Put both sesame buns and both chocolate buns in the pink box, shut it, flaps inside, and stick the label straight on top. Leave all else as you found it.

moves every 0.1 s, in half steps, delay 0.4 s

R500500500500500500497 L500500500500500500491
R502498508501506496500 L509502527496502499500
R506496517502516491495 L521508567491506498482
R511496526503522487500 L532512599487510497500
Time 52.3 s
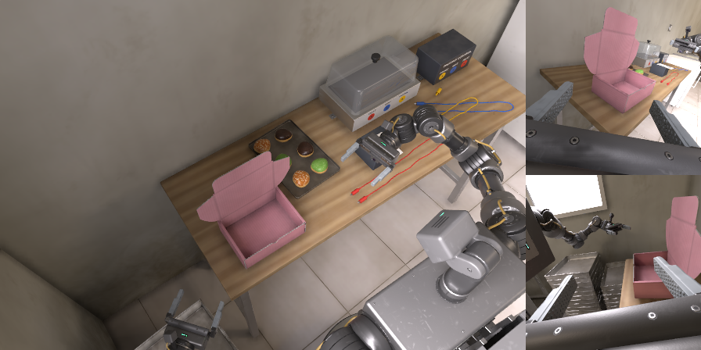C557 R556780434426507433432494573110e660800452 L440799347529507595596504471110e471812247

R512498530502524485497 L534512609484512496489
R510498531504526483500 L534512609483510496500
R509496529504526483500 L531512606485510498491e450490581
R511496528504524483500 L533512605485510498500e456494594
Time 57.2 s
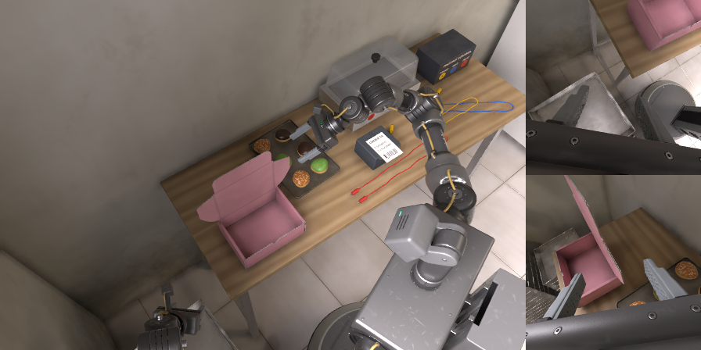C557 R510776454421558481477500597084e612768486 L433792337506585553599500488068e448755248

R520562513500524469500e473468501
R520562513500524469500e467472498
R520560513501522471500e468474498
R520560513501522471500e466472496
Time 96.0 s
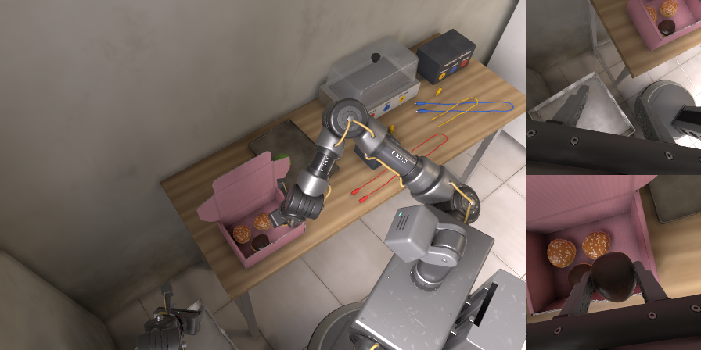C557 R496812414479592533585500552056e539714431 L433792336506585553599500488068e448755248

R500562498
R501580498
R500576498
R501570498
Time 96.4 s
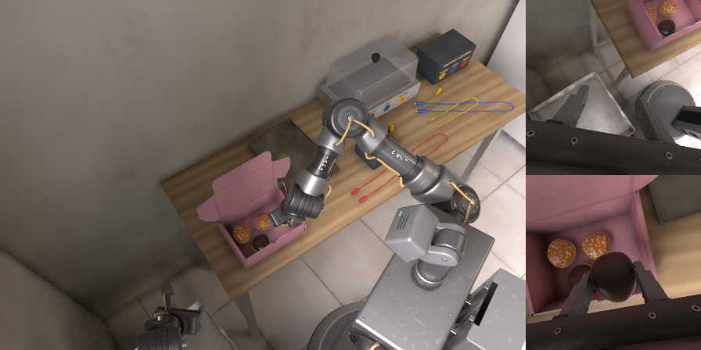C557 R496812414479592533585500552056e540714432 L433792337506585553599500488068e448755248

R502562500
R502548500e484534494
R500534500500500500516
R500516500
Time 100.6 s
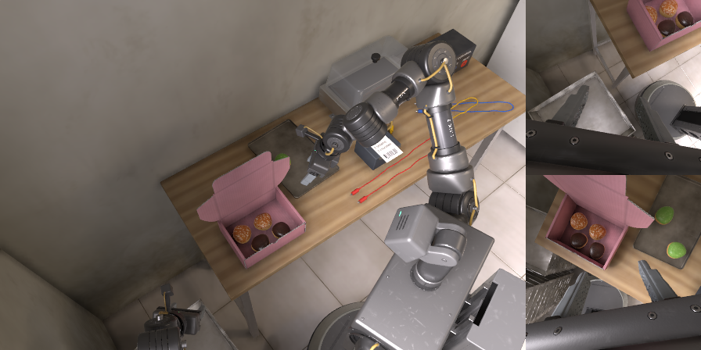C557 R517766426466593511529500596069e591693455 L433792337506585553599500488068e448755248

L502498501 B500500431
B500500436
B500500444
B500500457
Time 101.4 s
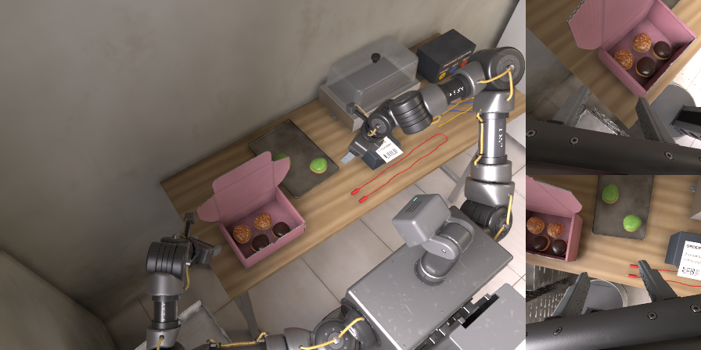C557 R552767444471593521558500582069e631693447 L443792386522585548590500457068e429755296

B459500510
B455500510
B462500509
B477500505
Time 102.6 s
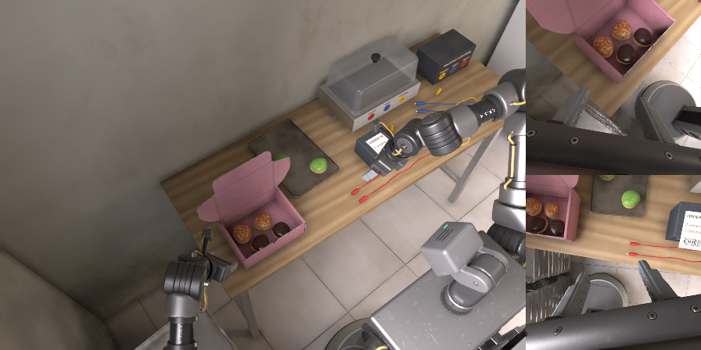C557 R564767428471593521559500581069e644693429 L455793371523585547590500456068e440755281

hold
hold
R462504512500484498500 L491488523497504503500e499474529
R421512529499468496500 L479480549491508504500e501446562
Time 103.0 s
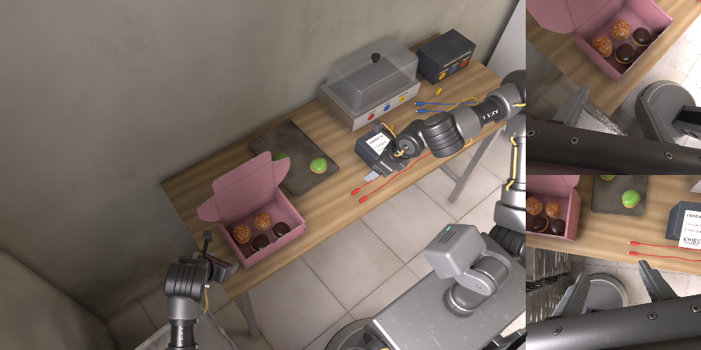C557 R564767427471593521559500581069e644693429 L455792370523585548590500456068e440755281

R397520541499460496500 L469474566487510507500e507428583
R398520545499460496500 L467478566487508507500e514424579
R400514538499460496500 L472472561489508507500e521424581
R403512533500458498500 L474470558489508507500e527430590
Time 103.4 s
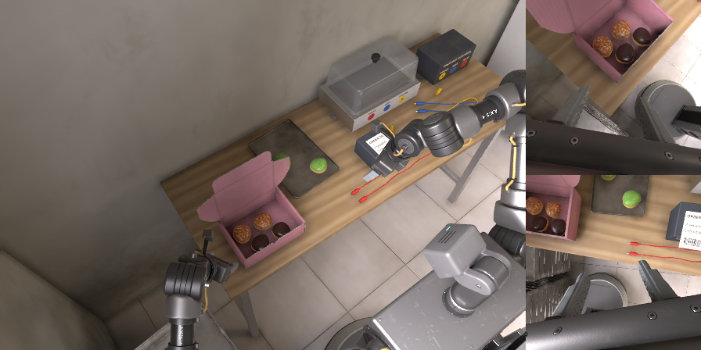C557 R563767427471593520556500583069e642693430 L455791371523585547589501455068e440754283

R401514533500458498500 L474472558490510509500e534432594
R400518538499460496500 L472474561488510509500e546430598
R401518540499460496500 L473476563487508507500e559428603
R402514537500460498500 L472476561489508507500e572434612
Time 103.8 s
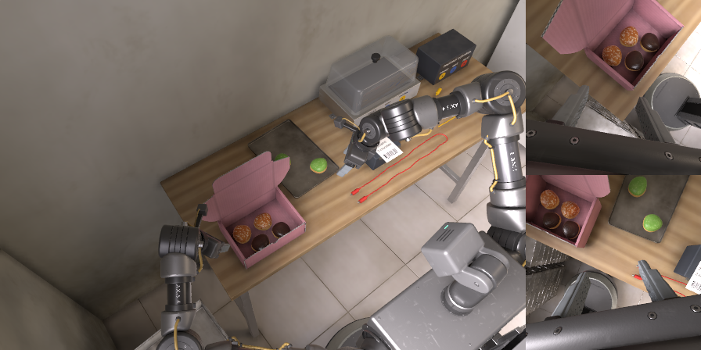C557 R542770436470595511531499595069e626698432 L449786384522590538586500449068e443739299

R409512533501464498500 L475476554489508507500e581448616
R417514530501466498500 L475478550491508506500e589468622
R436508523501474498500 L481480538493506506500
R468504512500486500500 L488488519497502505500
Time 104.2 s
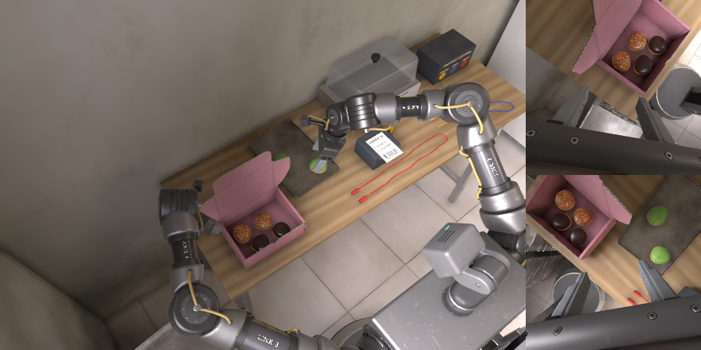C557 R522774443471596501503500600069e606704429 L443781396520594529583500444068e452725319

R490498502
L499498496
hold
hold
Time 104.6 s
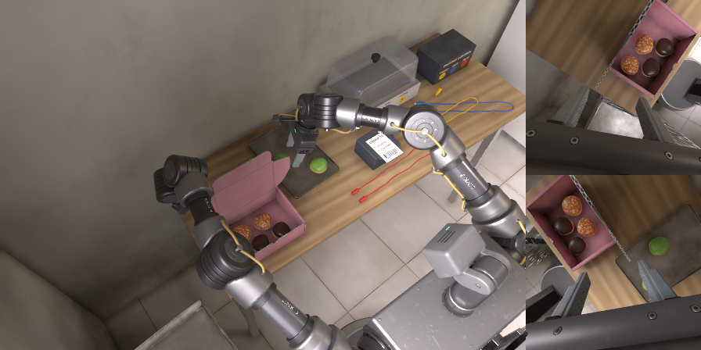C557 R506776449474596494480500598069e584712419 L439777406518596522579499439068e468717342

hold
hold
R493526498 L505526505e484508486
R486550495 L511552512e472516478
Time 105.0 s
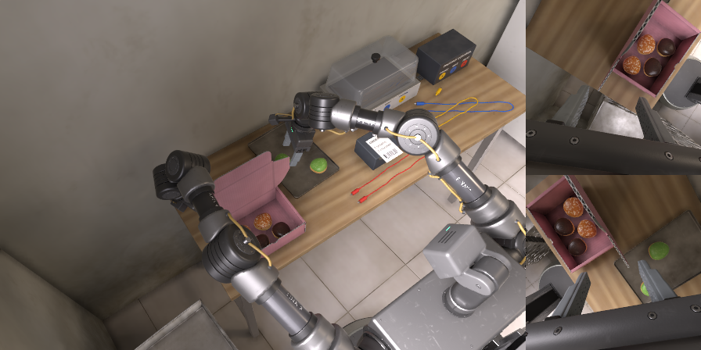C557 R505776449473596494478500598069e582713419 L438776406517596522579500439068e470717344

R481568497 L511568518e468530481
R481560499502504500480 L508560516500496502480e472532487
R490540494502516500500 L510538508500484502500e472522478
R501514487502528500461 L514512497500472502462e471508466
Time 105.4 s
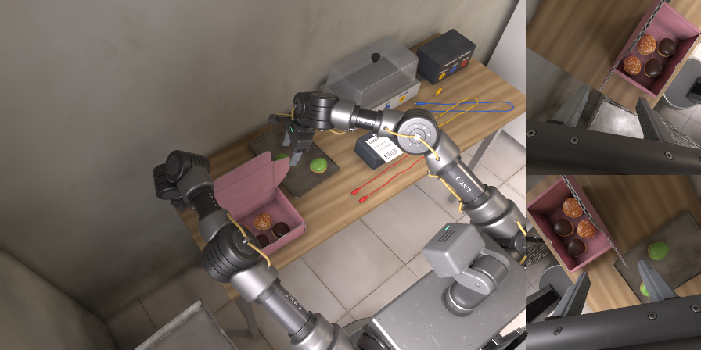C557 R504777449473596494478500598069e582714419 L439777407517596522579500439068e469718343

R506498484502534500500 L514498490500466502500e476496463
R504498484502536500462 L514498490499464502469e483492465
R500500485501536498500 L513500493499464502500
R500502485501536498479 L513500495500464502484
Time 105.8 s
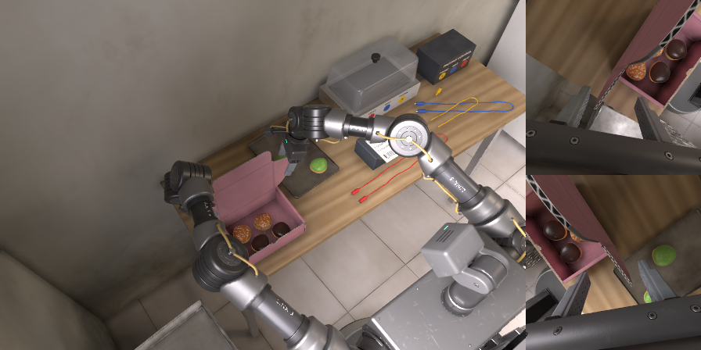C557 R501789449473596495482500598064e580720421 L440789410515596522582500443057e463723340

R500502484502538500500 L515502494502462501500
R503504489502540500500 L510502489500460502500e491492473
R505504488502542500500 L512504489500458502500e494490477
R505504486502542500500 L512504491500458502500
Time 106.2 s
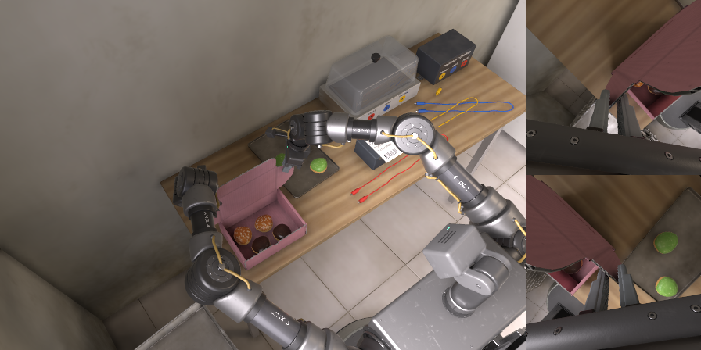C557 R502789446474596503507499600013e581719421 L443789408508597524593502464012e459722333

R504506484502542501500 L514506490502458500500
R502506483502542501500 L514506490502458500500
R502508483502542501500 L514506490502458501500e500494492
R502508483500540502500 L516508490502460500500e505484497
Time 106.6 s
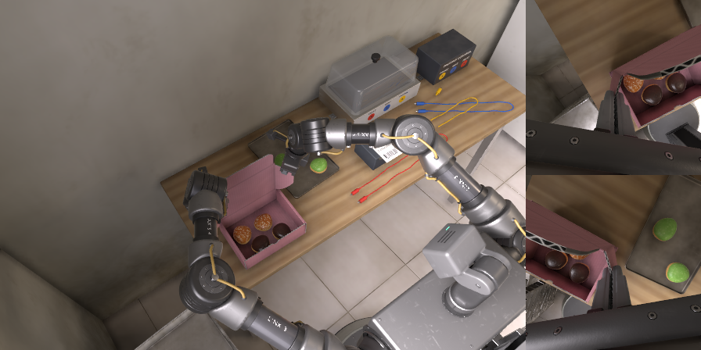C557 R501789442475596511532497595002e580718420 L447789408500596528599503489002e457721327

R501510481501540504500 L516510492504460499500e506488499
R499510482501540504500 L516510492504460499500
R499512482499540504500e482502478 L517512494503460497500
R499514480500538506500e484494477 L516514492505462497500
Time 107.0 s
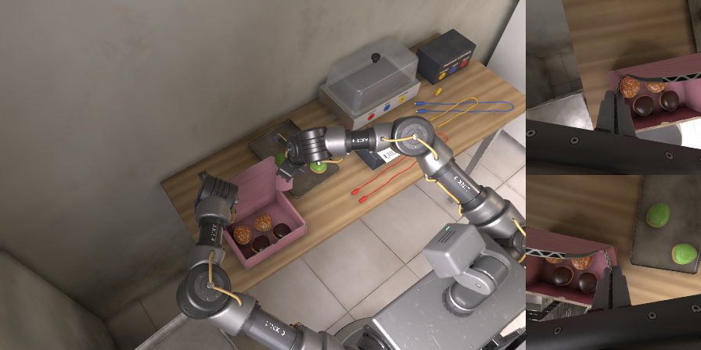C557 R501790439476595520557497582002e578718419 L450790406491595530598503517002e455722325

R504520474504530509500e493494487 L521520484510470499500
R511528470511522512500 L523526478513478503500
R518536465516510514500 L523536469518488508500
R522544464520502515500 L524544465524496512500
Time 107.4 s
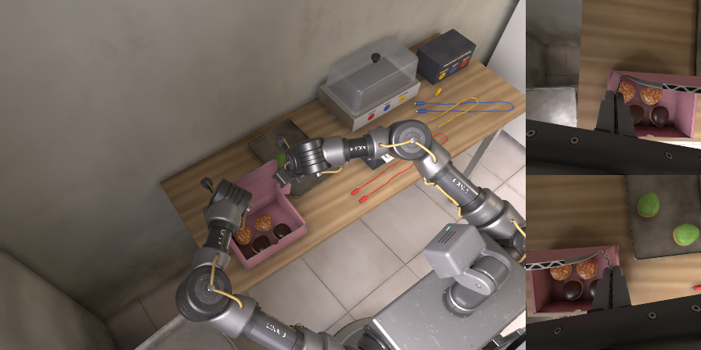C557 R500790435478593529578499563002e576719416 L453790405482593532590502543002e456720323

R522552464523500517500 L522552465525500516500
R519554468525500516500 L519556468524502514500
R516558473525500516500e465510459 L516558473524502514500
R513558478522498515500e459508446 L511558479522502515500
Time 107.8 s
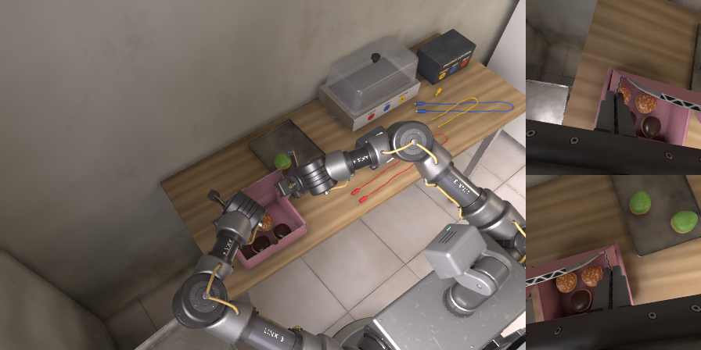C557 R502793430474586543587502549002e576717415 L457793401472587541581499558002e453722319

R507544488512498507500e470510462 L505542488512500507500
Re487512491 L501526498
hold
hold
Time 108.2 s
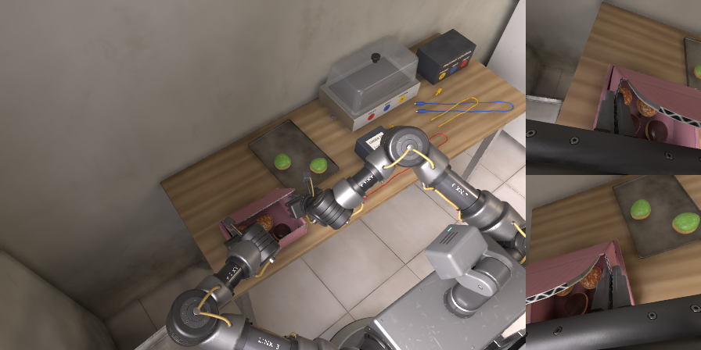C557 R506801423462570560587504550002e572718410 L462801395461570560582497557002e448730314

hold
L500512500493502498510
L501512496493502498516
L503508495
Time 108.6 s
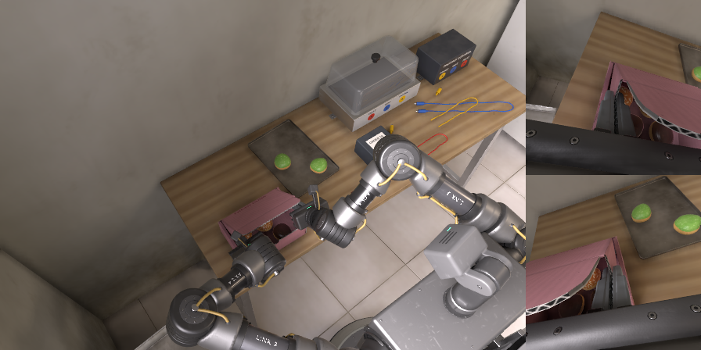C557 R507805421458563566586504551002e568719405 L463805393458563565582496557002e447733315

R499510502495500497500 L504498491
L509474469498500499500
L505450445e511438454
L479440435498500499500e503444406
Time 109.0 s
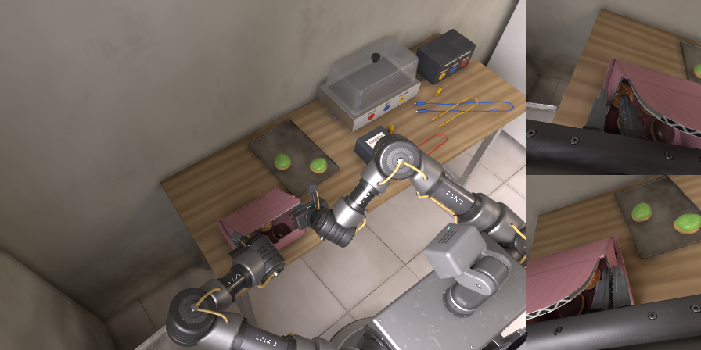C557 R507805421459564565586504551002e568719405 L463806392459564564582496557018e447734315

L451446444493500498507e489478377
L436446477483500492500e493492399
L442442515476502488517e505478455
L459444548471504483500e516466513
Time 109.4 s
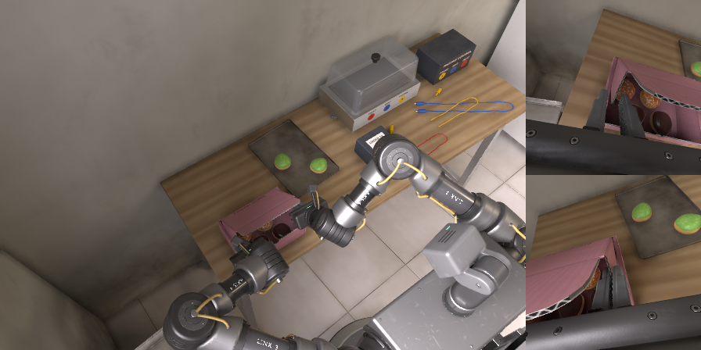C557 R507805421458563565586504551002e568719405 L464799384459565564582496556018e448728311

L476462566469504483519e521462559
L489494579469502483500e527470596
L502522588471502485524e530482618
L514542595476502486500
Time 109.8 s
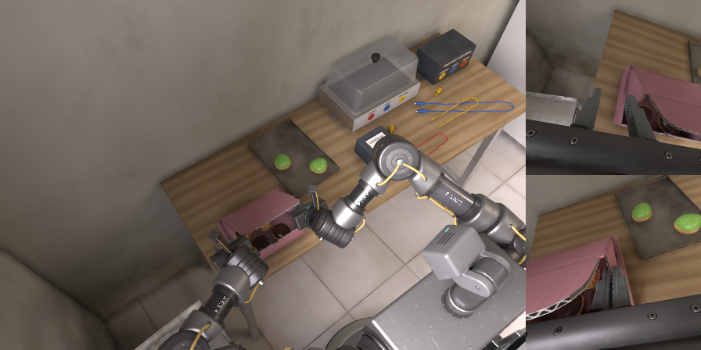C557 R507805421459563565586504551002e568719405 L453788381464575556583498556035e447723293

L523550597478502487516
L530554593482500488500
L535556590485500491506
L543558586
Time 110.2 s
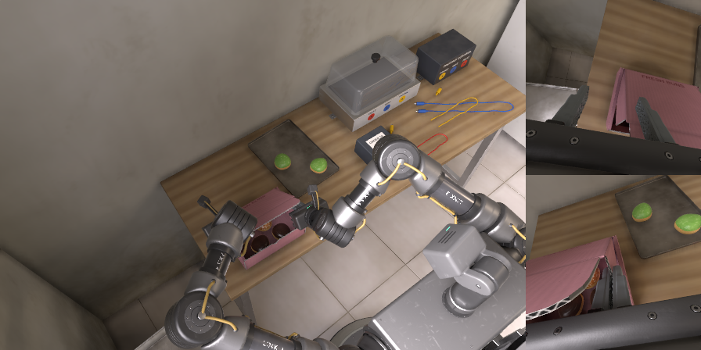C557 R507805421459563565586504551002e568719405 L451787397475588539584500555073e452717309

L548560583496500499506
L553562579
L555562577500500500504
L549560570
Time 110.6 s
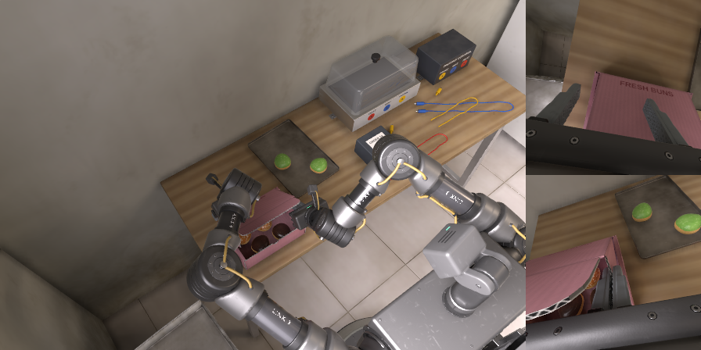C557 R507805421458563565586504551002e568719405 L458798416482594528584500554090e461721334

L540556558
L523552535
L508548516e510524516
L497544505
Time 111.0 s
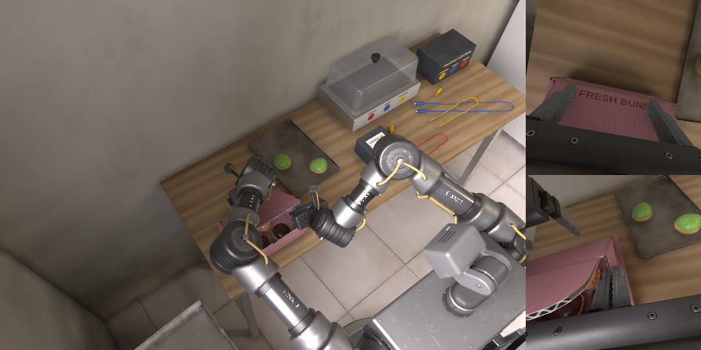C557 R507805421458563565586504551002e568719405 L469811431482595527584500554100e471729352

L498542500
L498526500
L500516500
hold
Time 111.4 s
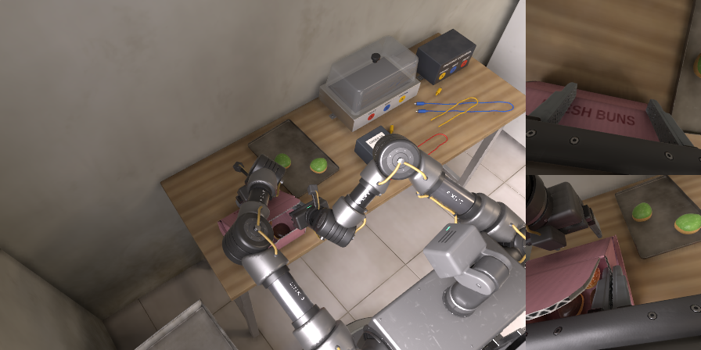C557 R507805421458563565586504551002e568719405 L473821438482595527584500554100e477737361

hold
hold
R502510501495500497510
R504510499495500497516
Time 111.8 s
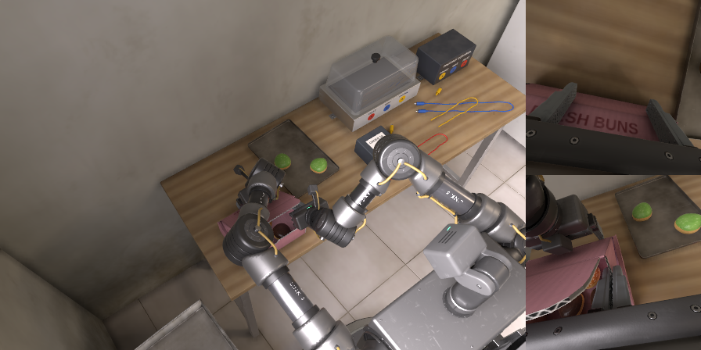C557 R507805421458564565586504551002e568719405 L473824438482594528584500554100e477739362

R505508497
R509500494
R526474481494500500500
R544452472490498502500e540432494
R563454488479496507500e572424531
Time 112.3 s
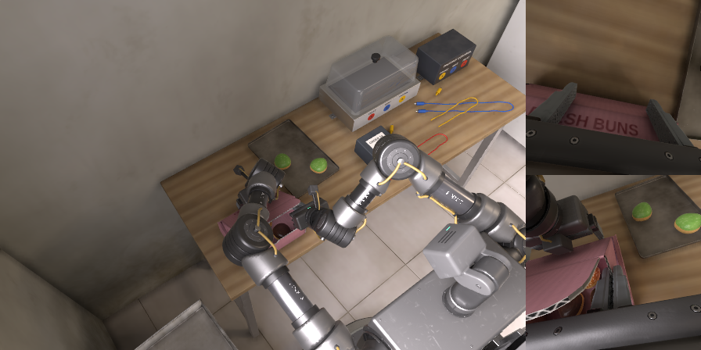C557 R508806421458564565586504551010e568719405 L473825438482594528584500554100e476740362

R573474510470492512505e602448583
R563492519463492516500
R545498515461492518506
R526500506461494518500
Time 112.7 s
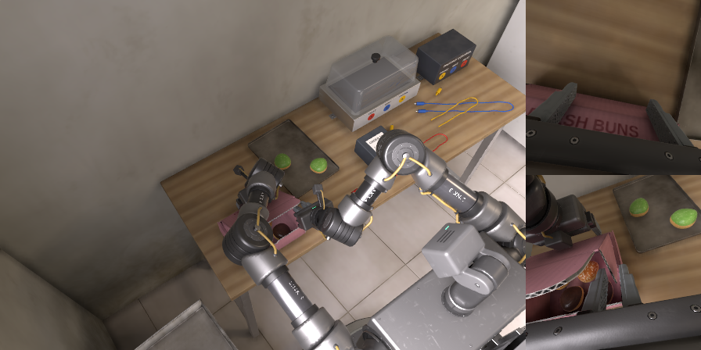C557 R512802418458566562586506551018e572714405 L473825438482595527584500554100e477740362

R518500497463494516507
R515500494463492516500
R514500498463492518506
R513500501463494518500
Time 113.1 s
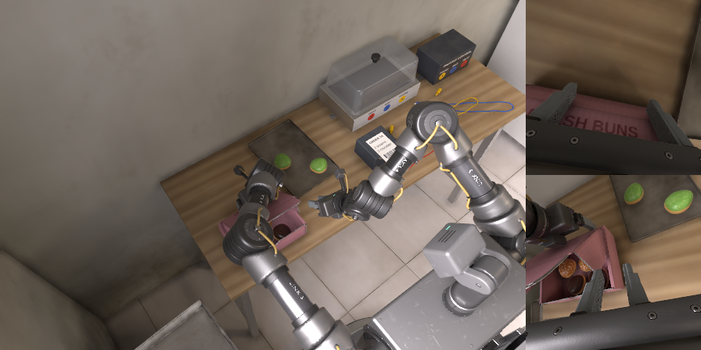C557 R524798419448574543581527552029e592708423 L473825438482595527584500554100e477740362

R510502499463494518506
R506500499463494518500
R502500500463494518508e581570543
R499498502463492518500
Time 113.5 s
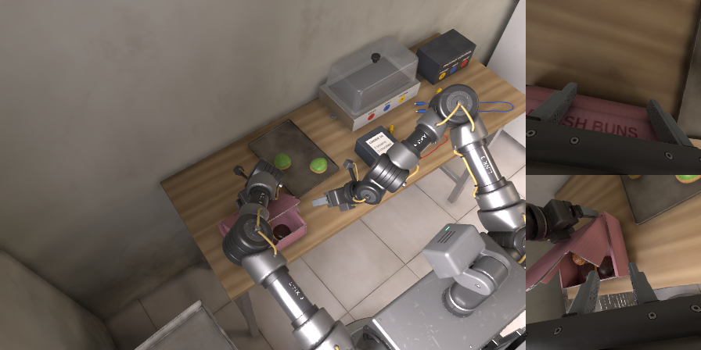C557 R527798419438575521574549546042e611716441 L473825438482595527584500554100e477740362

R495498503463492518511
R491498504463494518500
R487498505463494518511
R483498504463494518500
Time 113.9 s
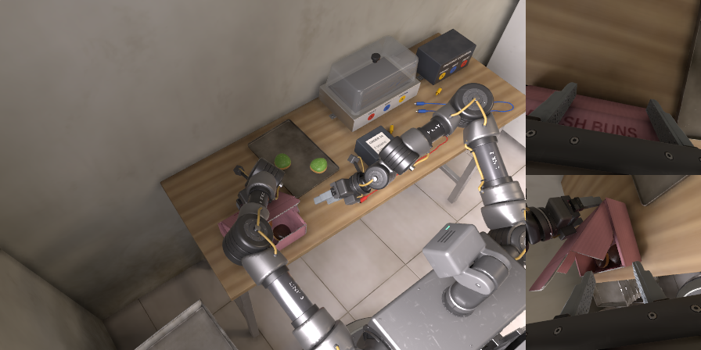C557 R529798419428570500566568533056e628730451 L473825438482595527584500554100e477740362

R479498507463494518510
R477500508463494518500
R474498511464492520511e505562503
R474498511463494518500e497560503
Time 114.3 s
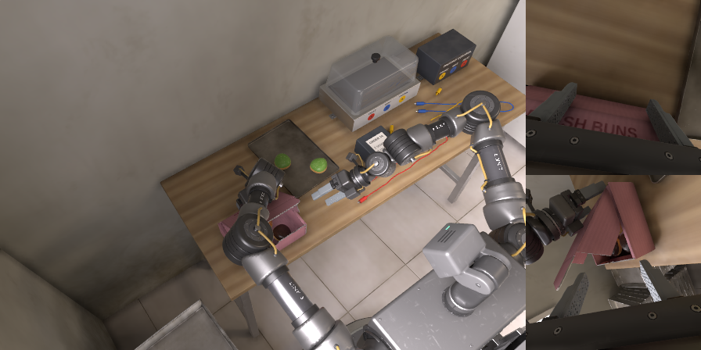C557 R527798420421558480556581517078e639744456 L473825438482595527584500554100e477740362

R474496511463494518511e496560499
R474498511463494518500e489566497
R476496512465494517500e488562495
R485500506478496512500e491540496
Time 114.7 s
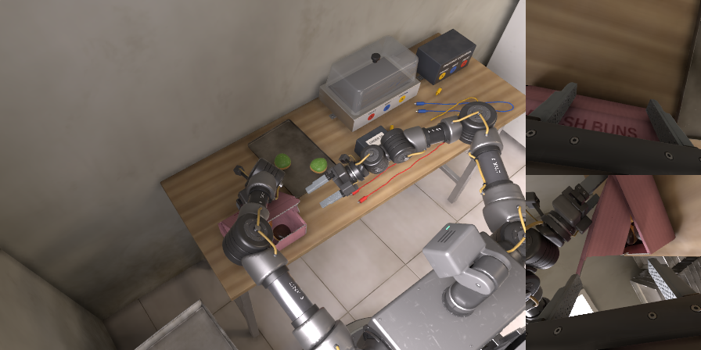C557 R522797422416541464544590497099e642758457 L473825438482595527584500554100e477740362

Re498516499
R500498498498500500500
hold
R500500500
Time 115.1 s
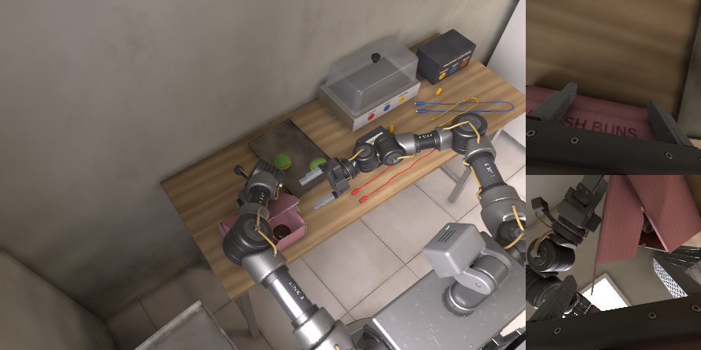C557 R517797424414520452534591476110e640770457 L473825438482595527584500554100e477740362

hold
R485506489502500501500
R459516467505498503500
R439520454505498505500
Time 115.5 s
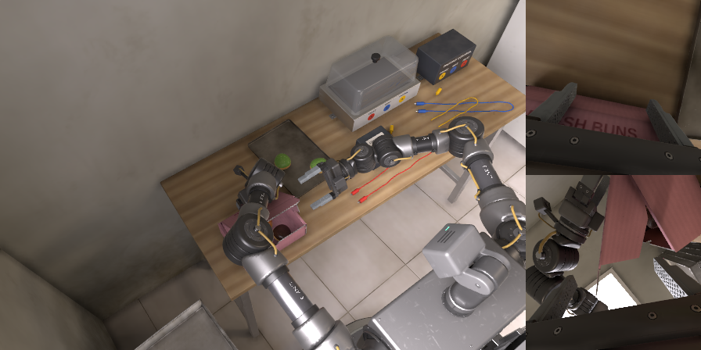C557 R517796424414516451533590472110e640772456 L473825438482595527584500554100e477740362

R435516455505500505500
R455506468513498509500
R484494479523496517500
R503488487531496523500
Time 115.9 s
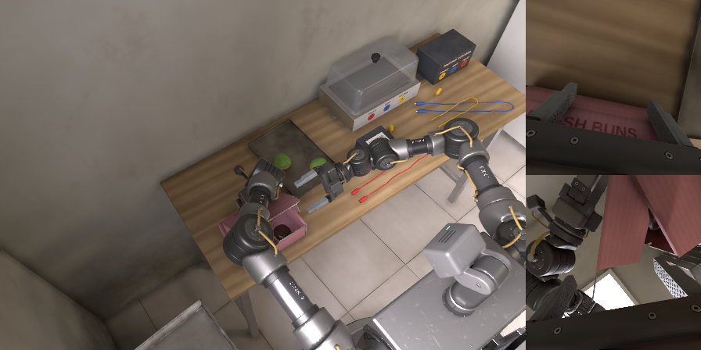C557 R512798420415516450532591474110e636773456 L473825438482595527584500554100e477740362

R509488487533496525500e507490502
R509494485531496523492e502490501
R510510483529496517500e504498501 L500502498
R509522485524498512480e502506500 L499502496
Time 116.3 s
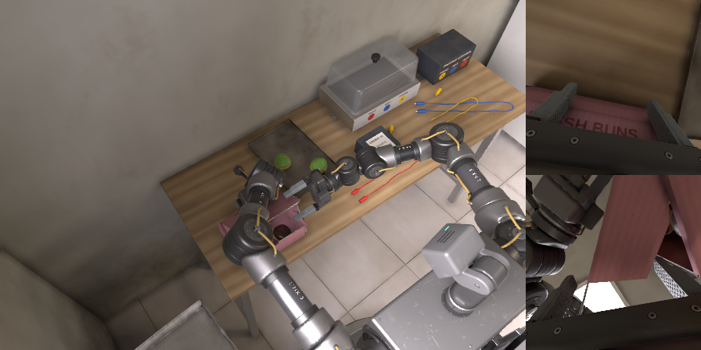C557 R504799414414514450524596485110e626776455 L473825438482595527584500554100e477740362

R508522490521500511500
R505518495519502510487 L500500498
R501518498516504506500
R500512500514506505490
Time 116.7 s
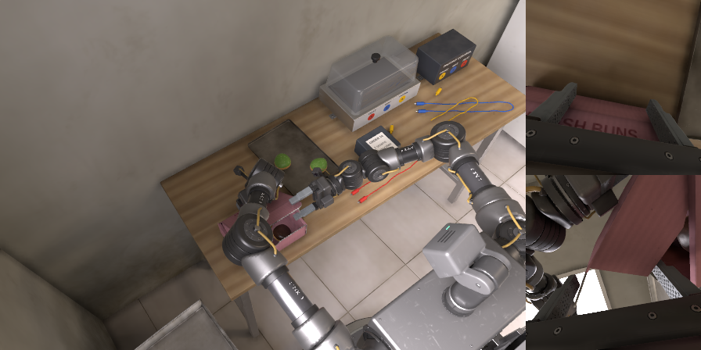C557 R506799411414512451510599507098e627775455 L473825438482595527584500554100e476740362

R499514502513510503500
R497512505514514505490
R497512505512518505500 L501500498
R497512505514520505490
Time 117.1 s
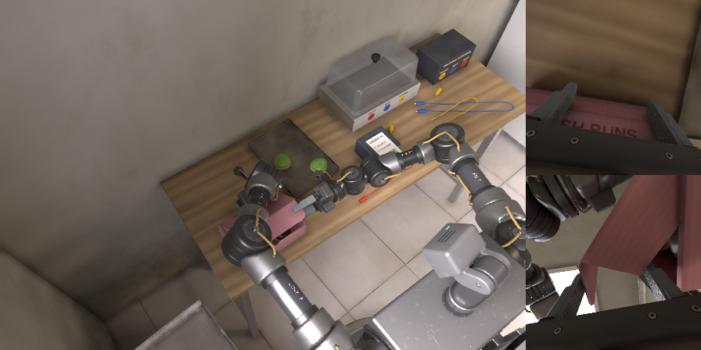C557 R507803410412512454504598517075e628777455 L472825438482595527584500554100e476740361

R497514503515520502500
R497514503516518500491
R495518503517516496500
R493520504522518490500
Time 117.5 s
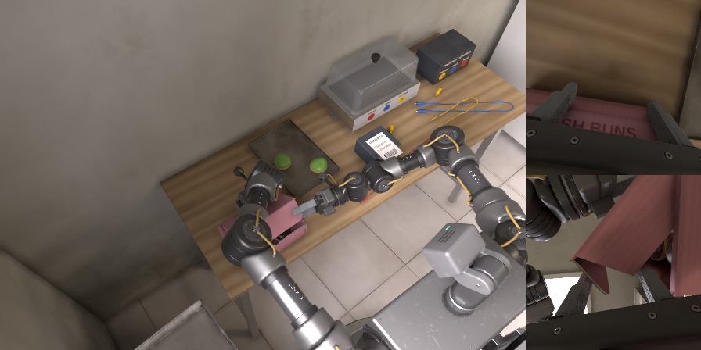C557 R506805411407511464503597523059e629780454 L472825437482595527584500554100e476740361

R491522504525520483500
R493518504520518482500
hold
hold
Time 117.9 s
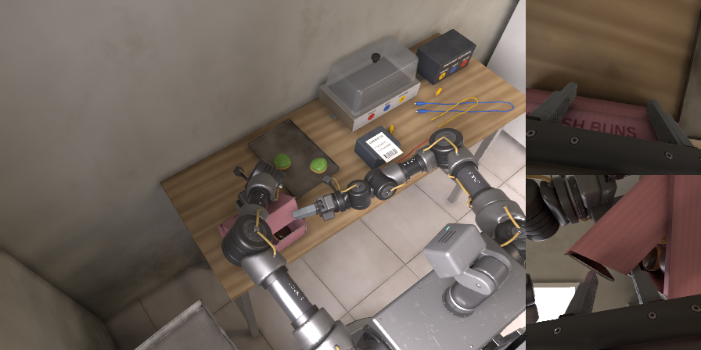C557 R506807411404514477505594534047e629782454 L472825437482594527584500555100e476740361

hold
R498504500486506493500
R500504498472510487500e490484501
R499504496465514484500 L500502502
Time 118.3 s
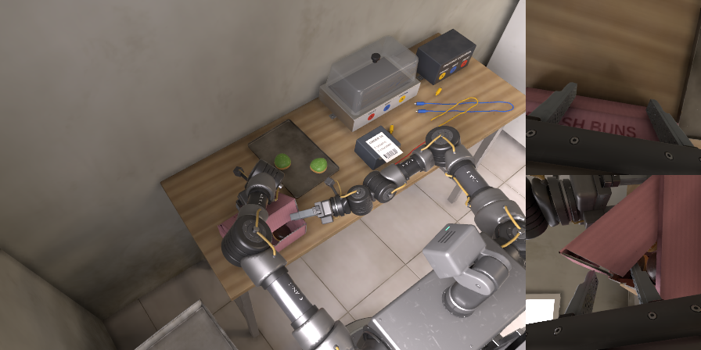C557 R505810412403523488516589543047e625779454 L472825437482594527584500554100e476740361

R500504498465514484500
R501506496465516484500
R501504496467516484503e484476500
R500502494467518484500
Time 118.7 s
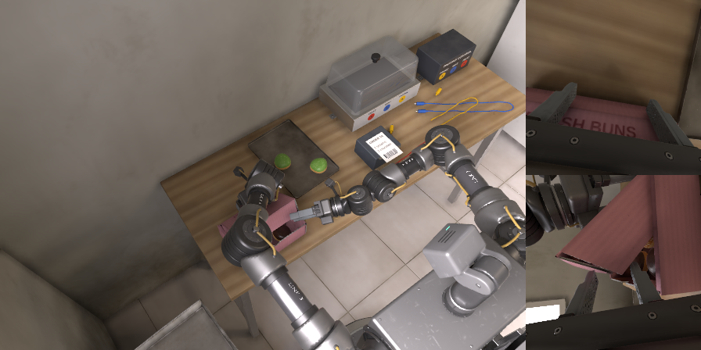C557 R505810411404527489522592532047e624778454 L472825437482595527584500554100e476740361

R501500496467520486500
R501500496467522486500 L498500500502500501500
R500500494469522485503
R498500492469524485500e466464494 L499500502505500503500
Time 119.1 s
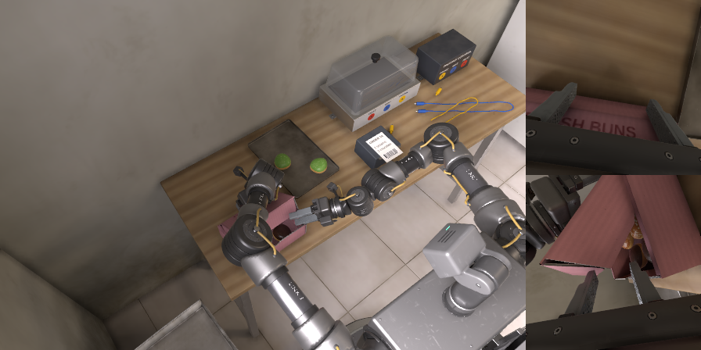C557 R506810410406534492534594507046e622775454 L472825437483595527584500554100e476740361

R498500492470524487506e468466496 L499502502505500505500
R500504492470524487500e467470492 L499502502508500506500
R502508493472522488504e471476491 L499502502510500506500
R502518491479520489500 L499502502515500509500
